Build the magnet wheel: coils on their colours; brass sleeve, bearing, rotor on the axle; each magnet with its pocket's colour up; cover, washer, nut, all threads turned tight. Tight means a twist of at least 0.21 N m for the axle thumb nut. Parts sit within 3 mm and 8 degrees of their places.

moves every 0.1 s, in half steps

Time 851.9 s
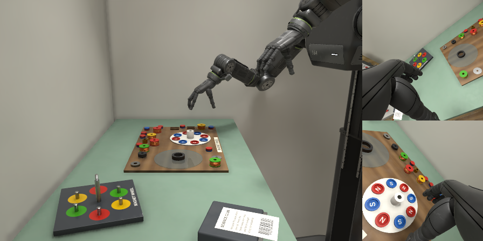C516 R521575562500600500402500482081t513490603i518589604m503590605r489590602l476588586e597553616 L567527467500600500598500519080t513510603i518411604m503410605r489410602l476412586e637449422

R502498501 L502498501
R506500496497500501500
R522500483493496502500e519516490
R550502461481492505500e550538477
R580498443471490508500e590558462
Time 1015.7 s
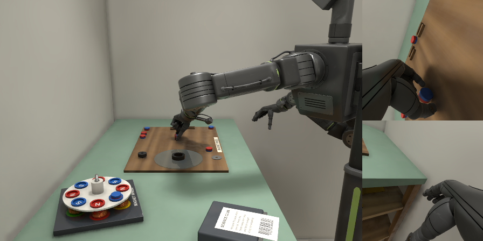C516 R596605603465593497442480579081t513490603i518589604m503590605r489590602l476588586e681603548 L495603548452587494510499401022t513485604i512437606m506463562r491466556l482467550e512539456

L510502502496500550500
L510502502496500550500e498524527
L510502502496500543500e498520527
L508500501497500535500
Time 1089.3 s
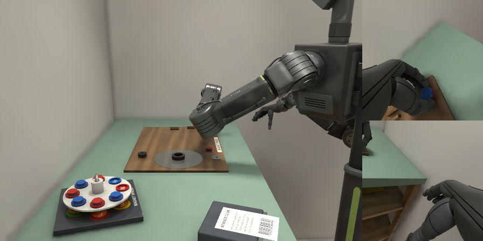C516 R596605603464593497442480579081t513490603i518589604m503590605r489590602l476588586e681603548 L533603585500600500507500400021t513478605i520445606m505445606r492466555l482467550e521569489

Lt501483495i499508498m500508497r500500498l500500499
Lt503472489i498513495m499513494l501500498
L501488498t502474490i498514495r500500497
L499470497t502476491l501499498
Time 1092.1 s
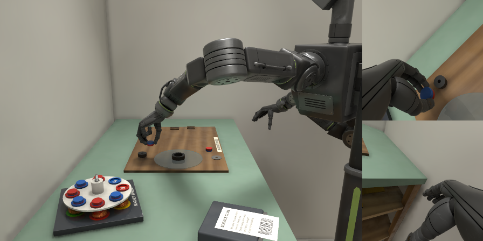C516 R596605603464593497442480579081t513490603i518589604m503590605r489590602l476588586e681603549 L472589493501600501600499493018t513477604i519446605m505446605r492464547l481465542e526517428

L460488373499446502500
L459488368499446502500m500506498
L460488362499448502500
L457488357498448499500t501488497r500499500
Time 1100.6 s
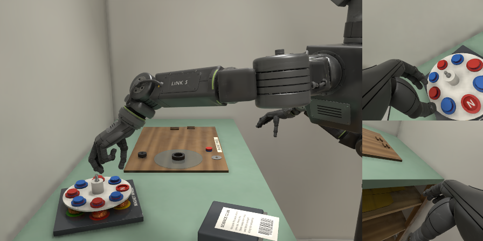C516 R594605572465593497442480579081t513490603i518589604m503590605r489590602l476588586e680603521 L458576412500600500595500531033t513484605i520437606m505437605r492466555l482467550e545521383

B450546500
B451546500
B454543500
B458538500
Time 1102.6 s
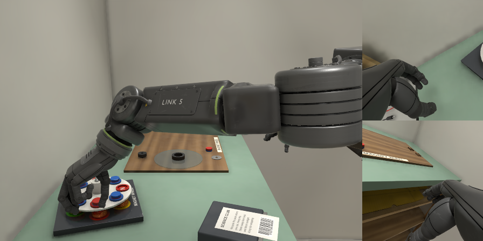C516 R592605531465593497442480579081t513490603i518589604m503590605r489590602l476588586e677603476 L458577377500600500596500528033t513484605i520437606m505437605r492466555l482467550e541521339

L535510625500526500500
L540510638500530500500
L543512643500536500500
L544512646500540500500
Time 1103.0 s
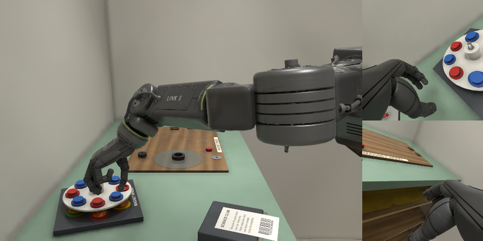C516 R592605531465593497442480579081t513490603i518589604m503590605r489590602l476588586e677603476 L463579398500600499599500512033t513484605i520437606m505437605r492466555l482467550e536522342

L544512646500542500500
L544512646502544501500
L546512645503548499500
L549512644503550499500
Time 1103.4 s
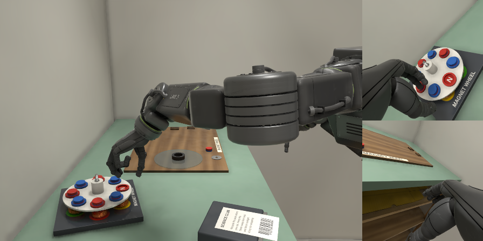C516 R592605531465593497442480579081t513490603i518589604m503590605r489590602l476588586e677603476 L469581420500600500599500488033t513484605i520437606m505437605r492466555l482467550e528524349

L553512643501550498500
L557512640500552500500
L559512639500552500500
L561512636502552501500
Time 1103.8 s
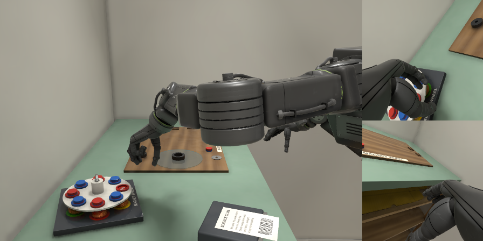C516 R592605531465593497442480579081t513490603i518589604m503590605r489590602l476588586e677603476 L477583442500600499592500462033t513484605i520437606m505437605r492466555l482467550e519528359

L564512633502552501500
L567512631502552501500e455524581
L572510629502552501500e459520583
L576510629500552500500e460516590
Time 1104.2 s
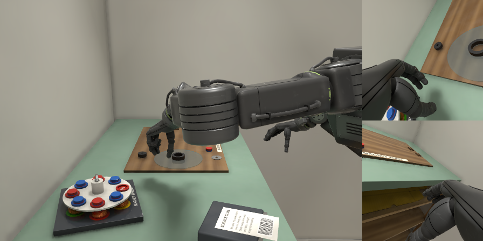C516 R592605531465593497442480579081t513490603i518589604m503590605r489590602l476588586e677603476 L487585462500600500579500438033t513484605i520437606m505437605r492466556l482467550e512532371

L581510628500550500500
L583512627500550500500
L588512627502548501500
L589512623503548499500
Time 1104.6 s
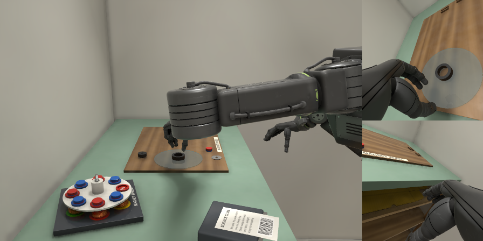C516 R592605531465593497442480579081t513490603i518589604m503590605r489590602l476588586e677603476 L499587482500600499560500420033t513484605i520437606m505437605r492466556l482467550e507535386

L592512622503546499500
L592512622501542498500
L594512623500540500500e498518620
L594514621500536500500e507518625
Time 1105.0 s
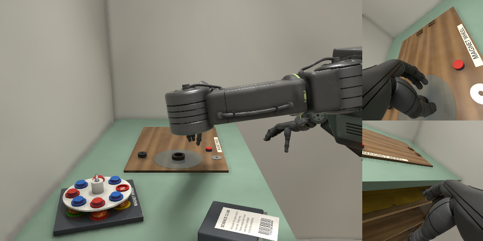C516 R592605531465593497442480579081t513490603i518589604m503590605r489590602l476588586e677603476 L513590501500600499540499408033t513484605i520437606m505437605r492466556l482467550e505539404

L588520614502532501500e513516619
L580528602502526501500
L559536575502518501500
L536542544502512501500
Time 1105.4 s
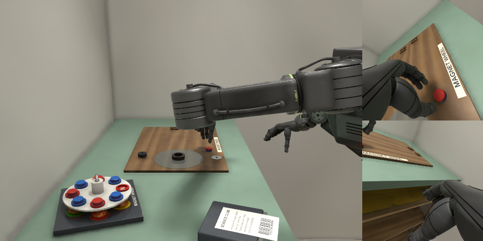C516 R592605531465593497442480579081t513490603i518589604m503590605r489590602l476588586e678603476 L524594516500600499527499404033t513484605i520437606m505437605r492466556l482467550e507541421

L517534517
hold
hold
hold
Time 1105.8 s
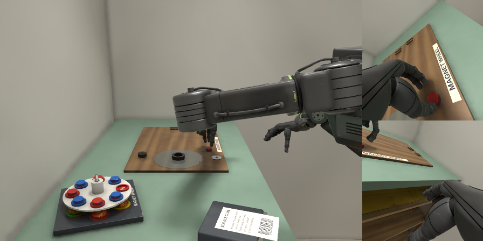C516 R592605531464593497442480579081t513490603i518589604m503590605r489590602l476588586e678603476 L526598517500600500525500403033t513484605i520437606m505437605r492466556l482467550e509544423

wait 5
L501498498
hold
hold
L500510496
L499520491
L499530491
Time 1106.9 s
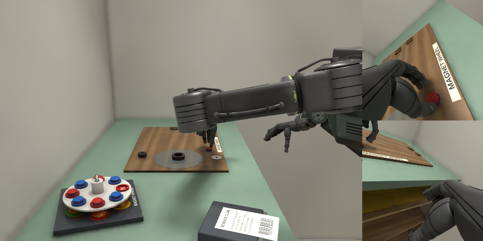C516 R592605531464593497442480579081t513490603i518589604m503590605r489590602l476588586e678603476 L525599517500600500525500403033t513484605i520437606m505437605r492466556l482467550e509545423

L500530494
L501522496
hold
hold
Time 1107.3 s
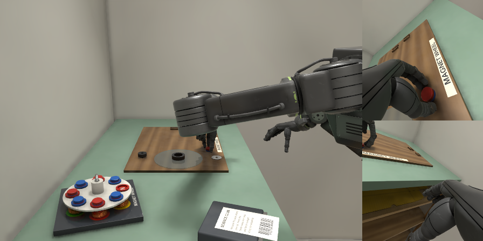C516 R592605531464593497442480579081t513490603i518589604m503590605r489590602l476588586e678603476 L525603516500600500525500403033t513484605i520437606m505437605r492466556l482467550e509546422

hold
hold
Lt500497500i500504500m500503500
Lt500495500i500506500m500505500
Lt500495500i500506500m500505500
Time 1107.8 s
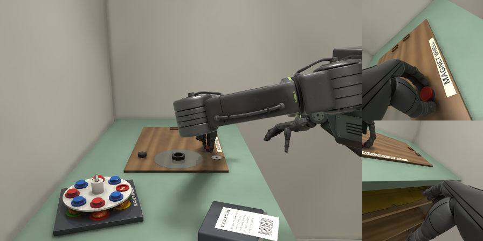C516 R592605531464593497442480579081t513490603i518589604m503590605r489590602l476588586e678603476 L525603516500600500525500403028t513482605i520441606m505440605r492466556l482467550e509547422

Lt500495500i500505500m500505500
Lt500497499i500503499m500502499
Lt501485495i499509497m500508497r500500498l500500499
Lt502476491i498513496m500511495l500500498
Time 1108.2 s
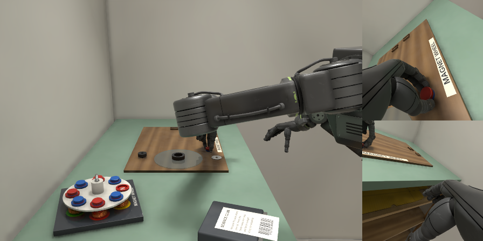C516 R592605531464593497442480579081t513490603i518589604m503590605r489590602l476588586e678603476 L525603516500600500525500403020t513477604i520445605m505444605r492466555l482467550e509547422

Lt502481494i499510497m500509497r500500497l501500498
L501496498t502479492i498512496m500510496l501500498
L501482498r500500498l501499498
L497466492500498500500t502481494i498510497m499509497r500500498l500500498
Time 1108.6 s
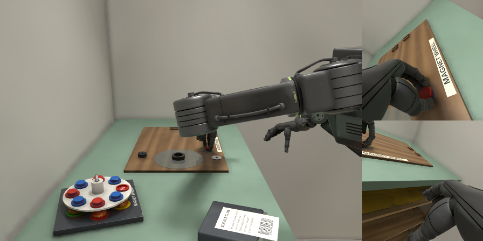C516 R592605531464593497442480579081t513490603i518589604m503590605r489590602l476588586e678603476 L525603516500600500525500403017t513475604i520446605m505445605r492466552l483467547e509546422

L481452471500492500500t502483495m499508497r500500498l500500498
L460448443500484500500t502484495i499509497r500500498l500500498
L439456414500478500500t501485495m500507497r500500498e480472413
L427468396500472500500t501486496i499508498r500500498l500499498e483468396
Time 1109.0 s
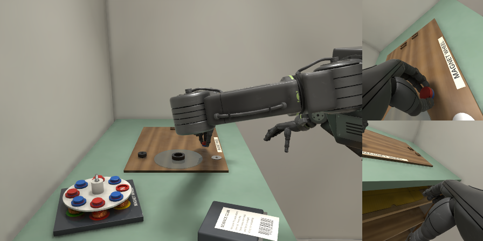C516 R592605531464593497442480579081t513490603i518589604m503590605r489590602l476588586e678603476 L521596510500600500531500405017t513476604i520446605m504445605r492466550l482467545e507543415

L421478385500466500500
L418482382500462500500t501485495r499499499
L416484381498460499500
L416484379498458499500
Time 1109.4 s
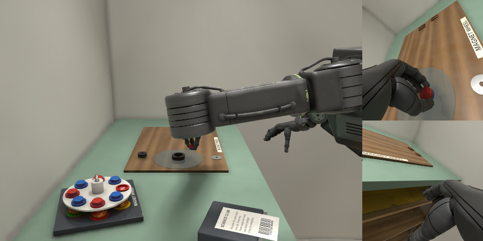C516 R592605531464593497442480579081t513490603i518589604m503590605r489590602l476588586e678603476 L508592492500600501548501413018t513476604i520446605m504445604r492466548l482466543e506539397

L416486379498456499500t501486496m500506498r500499499l500499499
L416486379500454500500
L418484382499454502500r500499499
L418484382499452502500r500499499
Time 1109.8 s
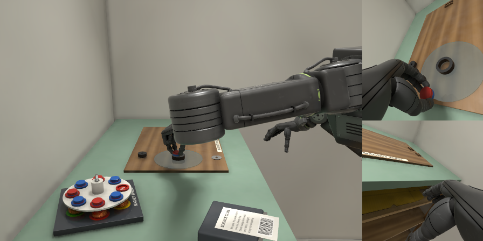C516 R592605531464593497442480579081t513490603i518589604m503590605r489590602l476588586e678603476 L495590474500600501568500426018t513476604i520446605m504445605r492465547l482465543e508536381

L418484380497452501500
L416484379498454499500
L416484379498456499500
L416484381500458500500
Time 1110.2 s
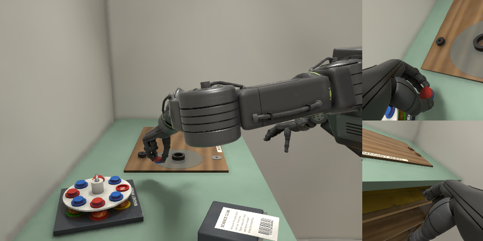C516 R592605531464593497442480579081t513490603i518589604m503590605r489590602l476588586e678603476 L481588456501600500584500445018t513476604i520446605m504445605r492464547l482465543e513532369

L418484382499460502500
L418486382499464502500
L422494388499470502500
L431504398499474502500
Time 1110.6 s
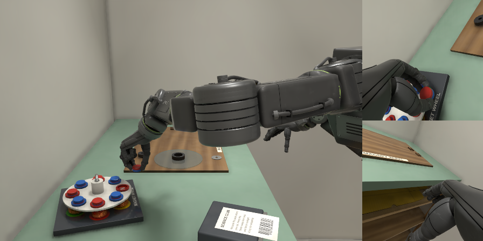C516 R592605531464593497442480579081t513490603i518589604m503590605r489590602l476588586e678603476 L468587438500600500593500463018t513476604i520446605m504445605r492464547l482465543e519528360

L449520426500482500500
L471530454t502487497
L488526480
L498516493499498502500
